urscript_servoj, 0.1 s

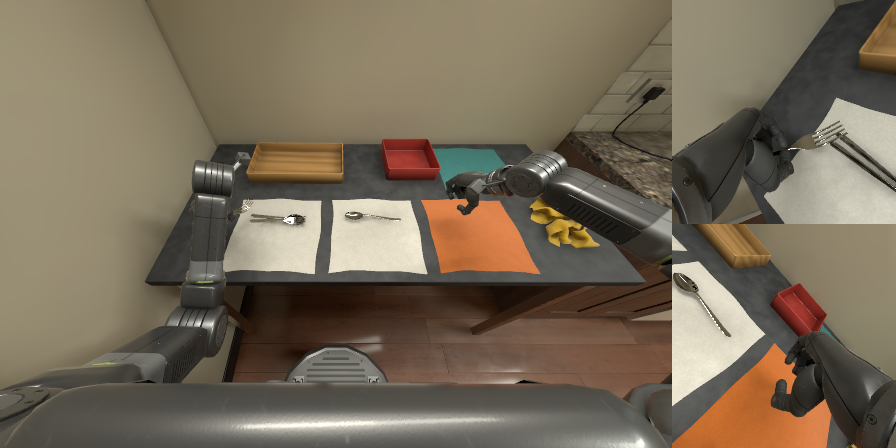R joints 63 69 -70 101 66 -51 21, 502 -342 112, 0 0 -100, 97 26 0, 15, tips 17 26 106, 17 68 108, 7 44 74, -10 40 66, -22 39 59. L joints 26 10 -4 106 -20 -113 56, 471 317 87, 1 -8 -100, -42 -90 7, 0, tips 17 -36 107, 20 -52 108, 6 -45 63, -10 -42 56, -22 -41 51. Torso joints 369. Base. Head 0 53. Camera 68 -1 593, 60 0 -80, 0 -100 0
servoj([1.0938, 1.1997, -1.2268, 1.7676, 1.1600, -0.8826, 0.3730]) # right
rq_move(216) # right
set_thumb([0.017, 0.026, 0.106]) # right
set_index([0.017, 0.068, 0.108]) # right
set_middle([0.007, 0.044, 0.074]) # right
set_ring([-0.010, 0.040, 0.066]) # right
set_little([-0.022, 0.039, 0.059]) # right
servoj([0.4496, 0.1705, -0.0704, 1.8471, -0.3480, -1.9773, 0.9810]) # left
rq_move(255) # left
set_thumb([0.017, -0.036, 0.107]) # left
set_index([0.020, -0.052, 0.108]) # left
set_middle([0.006, -0.045, 0.063]) # left
set_ring([-0.010, -0.042, 0.056]) # left
set_little([-0.022, -0.041, 0.051]) # left
set_torso([0.369])
set_base([0.000, 0.000, 0.0000])
set_head([0.0005, 0.9182])

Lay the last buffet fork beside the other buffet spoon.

servoj([1.0933, 1.2045, -1.2250, 1.7628, 1.1697, -0.8793, 0.3611]) # right
set_middle([0.007, 0.044, 0.073]) # right
set_little([-0.021, 0.039, 0.060]) # right
servoj([0.4576, 0.1382, -0.1147, 1.8635, -0.3164, -1.9525, 0.9394]) # left
rq_move(253) # left
set_thumb([0.018, -0.041, 0.104]) # left
set_index([0.020, -0.047, 0.105]) # left
set_ring([-0.011, -0.043, 0.056]) # left
set_little([-0.021, -0.042, 0.052]) # left
set_base([0.000, 0.000, -0.0001])
